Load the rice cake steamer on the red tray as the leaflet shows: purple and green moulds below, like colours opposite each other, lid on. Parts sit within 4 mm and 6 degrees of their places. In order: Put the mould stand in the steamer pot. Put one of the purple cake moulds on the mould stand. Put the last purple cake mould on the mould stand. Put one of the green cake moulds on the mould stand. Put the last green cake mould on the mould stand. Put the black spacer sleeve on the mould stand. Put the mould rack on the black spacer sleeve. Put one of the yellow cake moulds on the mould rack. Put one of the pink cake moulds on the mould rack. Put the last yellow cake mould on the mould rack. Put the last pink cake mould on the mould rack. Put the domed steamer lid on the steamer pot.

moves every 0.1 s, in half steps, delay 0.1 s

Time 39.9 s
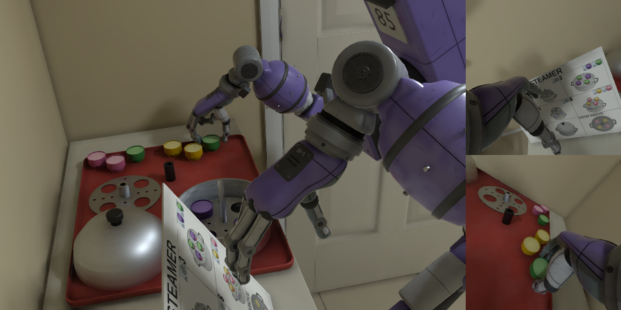C530 R473664553500600500401500511052t515513624i524580625m506580626r490540566e554662561 L505604377500600500592500540096t515512623i521394624m504394625r487393622e577592341

Rt500505500i500495500m500495500
Rt500504500i500495500m500495500
Rt500504500i500498500m500495500
Rt501500500m500499500
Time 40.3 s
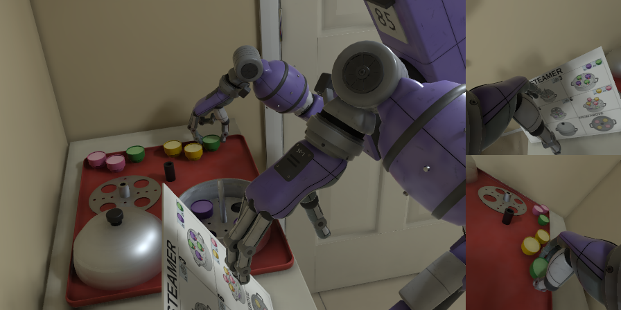C530 R473664553500600500401500511042t515518624i524575625m506574626r490540566e554662561 L505604377500600500592500540096t515512623i521394624m504394625r487393622e577592341

Rt501505499i499498499m500498499
Rt501510498i499495499m500496498r500500497
Rt500513498i499494499m500495498
Rt500511498r500500497
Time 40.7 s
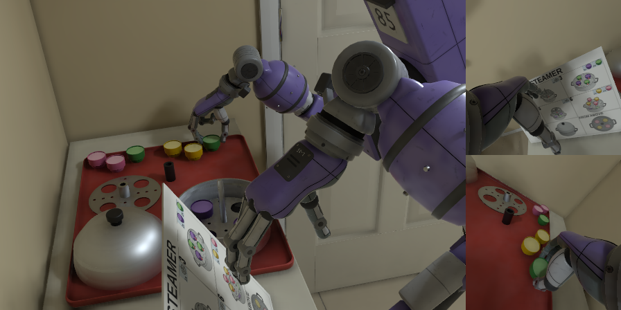C530 R473664553500600500401500511040t515519624i524574625m506573625r490540565e554662561 L505604377500600500592500540096t515512623i521394624m504394625r487393622e577592341

R501486498t500512498i500494499m500494499r500500497
R501462498500502500500
R500434487500506500500r500500497
R500416468500510500500e465438522
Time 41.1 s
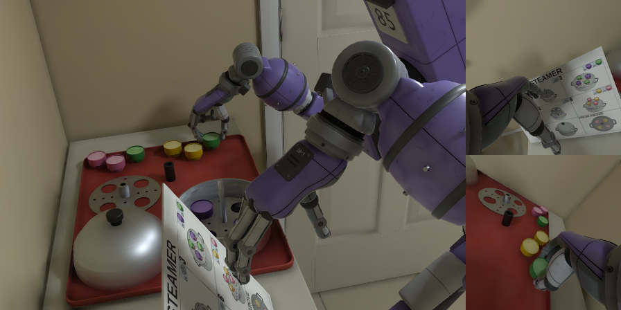C530 R473660553500600500401500511039t515519624i524574625m506573625r490541561e553660562 L505604377500600500592500540096t515512623i521394624m504394625r487393622e577592341

R500410445500514500500r500501497e460422524
R502418427500516500500e456418519
R503424412500516500500e449412512
R503432406500514500500i499494499r500501498e449404506
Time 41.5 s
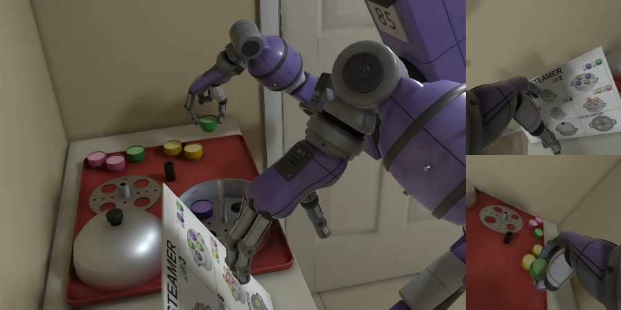C530 R473643543500600500402500520039t515519624i524573625m506573625r490541558e544646566 L505604377500600500592500540096t515512623i521394624m504394625r487393622e577591341

R502440401498516499500
R503448399498516499500
R504452396498516499500
R504456391498516499500
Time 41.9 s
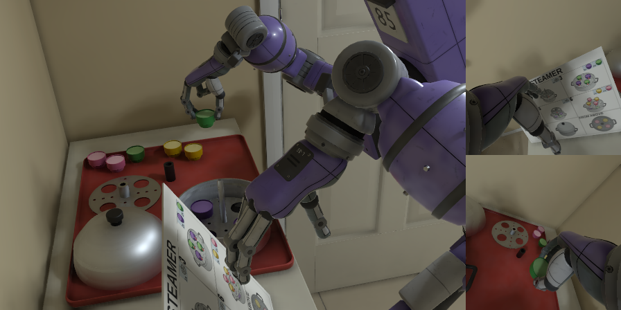C530 R474630523500600501405500531039t515519624i524573625m506573625r490542556e534624566 L505604377500600500592500540096t515512623i521394624m504394625r487393622e577591341

R503464393498516499500
R502468389499516502500
R502476389499516502500e457394422
R503482387498516499500e457408411
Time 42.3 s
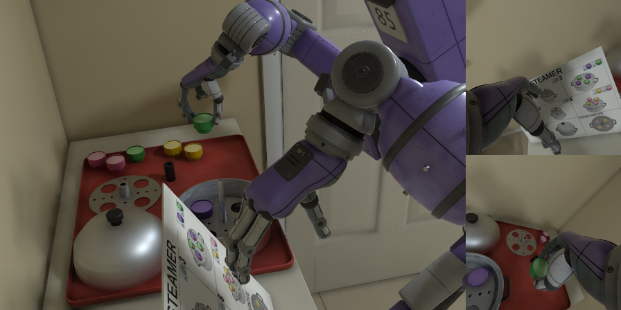C530 R474622500500600501409500542039t515519624i524573625m506573625r490542556e525596556 L505604377500600500592500540096t515512623i521394624m504394625r487393622e577591341

R502494384498514499500e458420401
R502504384497514501500e462430396
R504522391498516499500e464450397
R503542398498516499500e462468394
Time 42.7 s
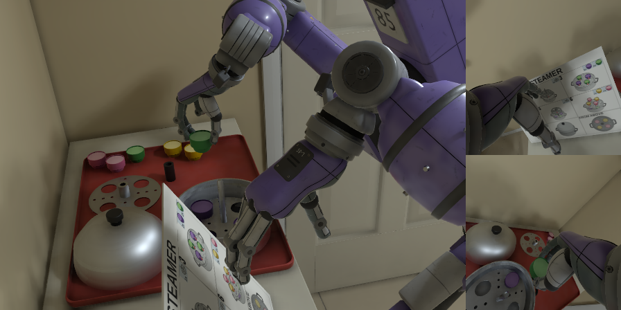C530 R475621476500600501415500552039t515519624i524573625m506573625r490542556e516578535 L505604377500600500592500540096t515512623i521394624m504394625r487393622e577591341

R503564412500516500500
R501580435499514502500
R501582460497512501500
R500572481498510499500
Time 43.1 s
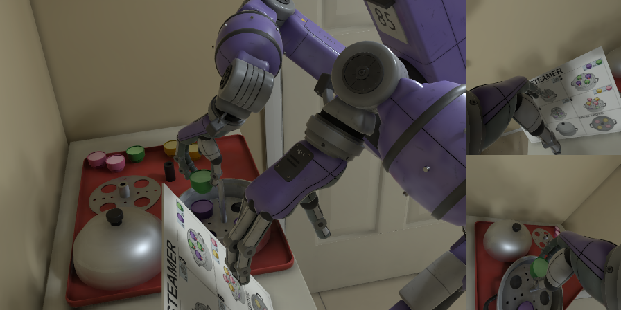C530 R475633458500600501421499562039t515519624i524573625m506573625r490542556e509574515 L505604376500600500592500540096t515512623i521394624m504394625r487393622e577591341

R500550494498508499500
R501522498
hold
hold
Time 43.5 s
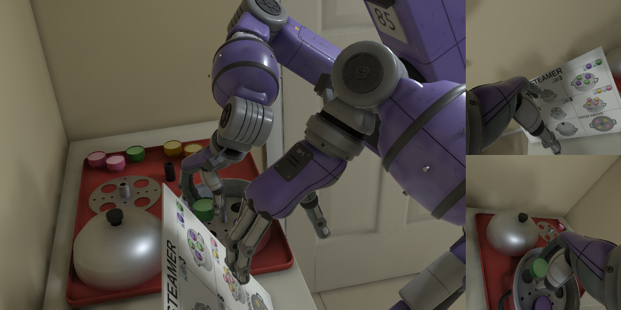C530 R475644455500600500425500566039t515519624i524573625m506573625r490542556e505577510 L505604377500600500592500540096t515512623i521394624m504394625r487393622e577591341

R497518501
R497536503e485522499
R497548503
R499546502
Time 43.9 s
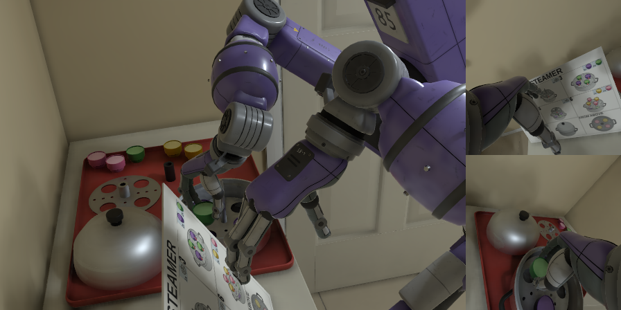C530 R475647455500600500425500566039t515519624i524573625m506573625r490542556e504579510 L506604377500600500592500540096t515512623i521394624m504394625r487393622e577591341

R500540500e484526497
R500532500e481534500
R500524500e485528501
R500516500
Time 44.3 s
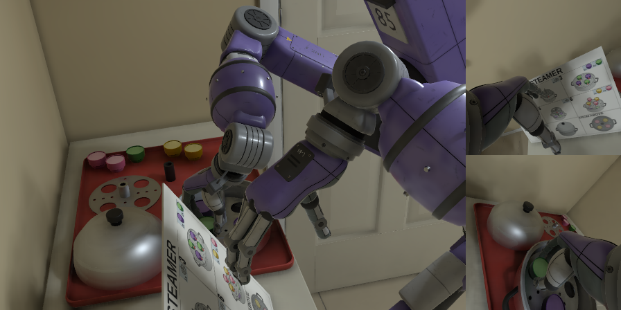C530 R475656455500600500425500566039t515519624i524573625m506573625r490542556e500585510 L506604377500600500592500540096t515512623i521394624m504394625r487393622e577592341

R500508500
R500504500
hold
hold
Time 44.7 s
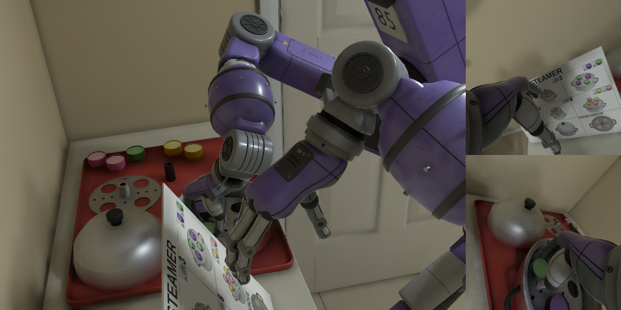C530 R475658455500600500425500566039t515519624i524573625m506573625r490542556e499586510 L505604377500600500592500540096t515512623i521394624m504394625r487393622e577591341

R500502500t500509499i499496500m500496499r500501500
Rt500503500i500498500m500498500r500501500
R500502500t500499500i500501500m500501500r500499500
Rt500499500i500501500m500501500r500499500
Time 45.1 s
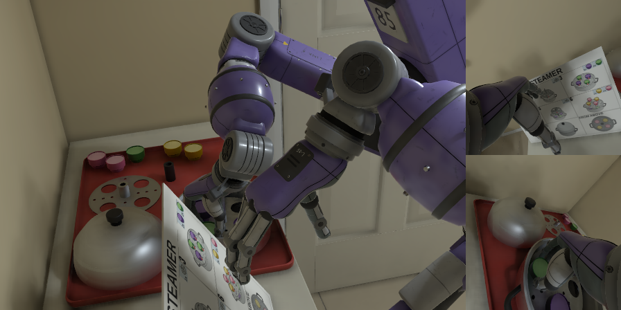C530 R475659455500600500425500566040t515518624i524574626m506573626r490543556e499587510 L505604377500600500592500540096t515512623i521394624m504394625r487393622e577591341

Rt500499500i500502500m500502500
R500496500t500498500i500503500m500503500
R499478504t500497500i500503500m500503500
R494456511t500498500m500504500r500500502
R482446534500498500500r500499505
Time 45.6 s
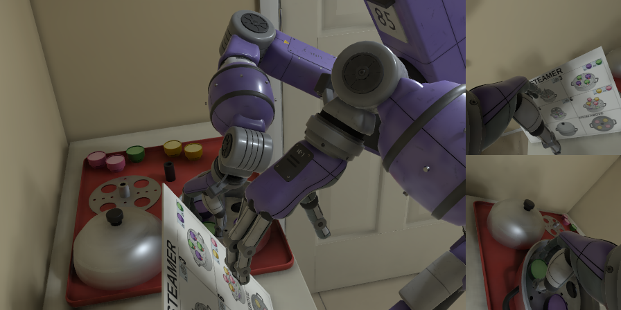C530 R475656456500600500425500566047t515515624i524578625m506577626r490542556e500586510 L505604377500600500592500540096t515512623i521394624m504394625r487393622e577591341

R467444559r500499505
R456458578500498500500i500501500r500499506
R450470589500498500500r500499505e524522584
R450484591502498501500r500499504
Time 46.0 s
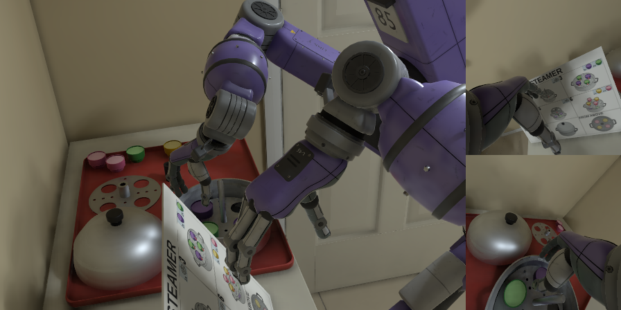C530 R468646469500600499424501565049t515515624i524578625m506579626r490541563e505584522 L505604377500600500592500540096t515512623i521394624m504394625r487393622e577591341

R447490594502498501500
R446496596500496500500r500500501
R446500596
R447504592501498503500
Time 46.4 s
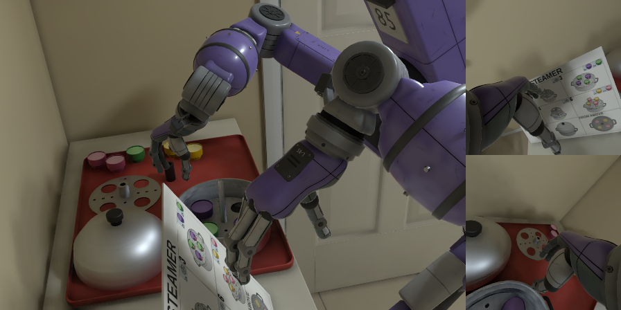C530 R457644488501600499422501563049t515515624i524579625m506579626r490540566e510590538 L505604377500600500592500540096t515512623i521394624m504394625r487393622e577592341

R447508592501498503500
R449510594
R448510596500498500500
R447512594e514538528
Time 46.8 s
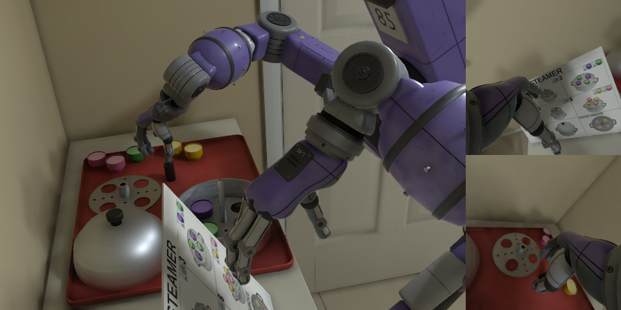C530 R446645508500600500422501562049t515515624i524579625m506579626r490540566e515598549 L505604377500600500592500540096t515512623i521394624m504394625r487393622e577592341

R447514594502498501500
R447518594501498503500
R450518591501496503500
R451520587
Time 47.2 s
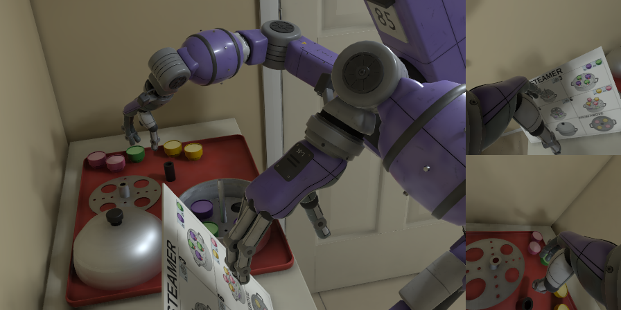C530 R435648528501600500420501561049t515515624i524579625m506579626r490540566e518604553 L505604377500600500592500540096t515512623i521394624m504394625r487393622e577591341

R453522581
R464520562499498502500
R474518544
R486510523
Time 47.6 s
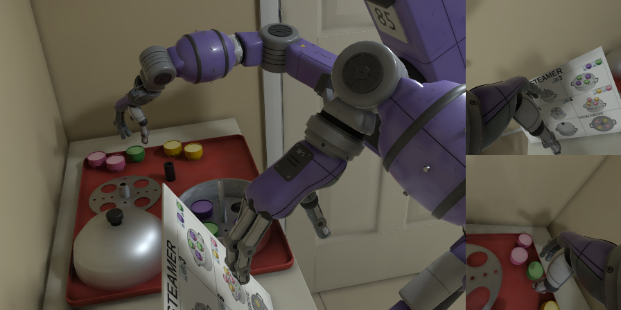C530 R427653543501600500419501559049t515515624i524579625m506579626r490540566e518606554 L505604377500600500592500540096t515512623i521394624m504394625r487393622e577591341

hold
hold
R501500498
R500504500t500499500i500502500m500501499
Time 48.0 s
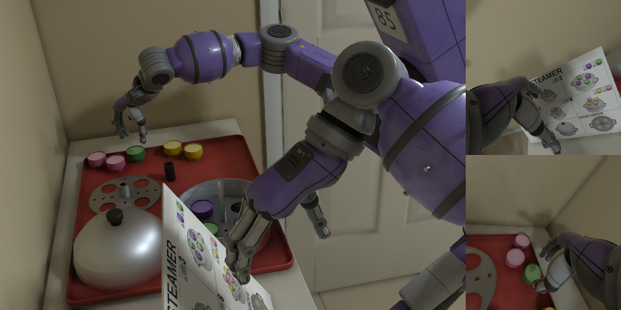C530 R425654545500600500419500559049t515515624i524579625m506579626r490540566e518607554 L505604377500600500592500540096t515512623i521394624m504394625r487393622e577591341

R499520497
R497536497
R497540497
R498534499
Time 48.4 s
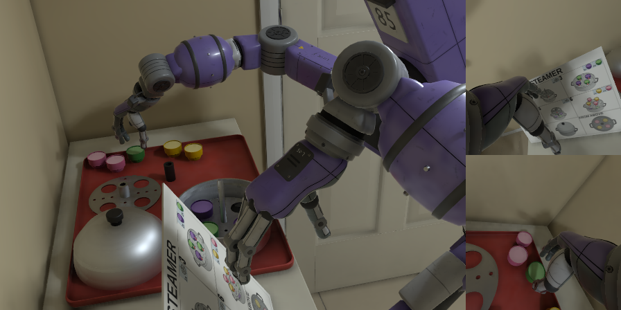C530 R425658545500600500419500559051t515514624i524580625m506580625r490540566e517607554 L505604377500600500592500540096t515512623i521394624m504394625r487393622e577591341

R500526500
R502518501
R500510500
hold
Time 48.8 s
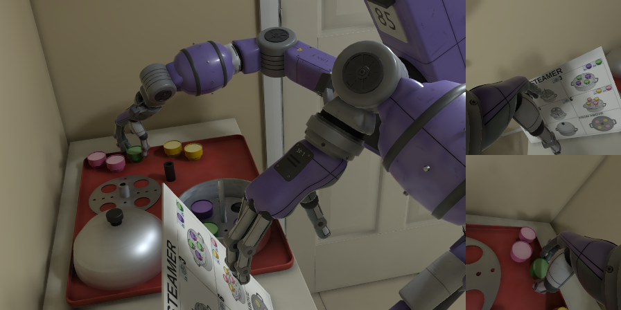C530 R425663544500600500419500559052t515514624i524580625m506580625r490540566e517609554 L505604377500600500592500540096t515512623i521394624m504394625r487393622e577591341

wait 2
Rt500505500i500495500m500496500
hold
Rt500505500i500495500m500496500
Rt500504500i500495500m500496501
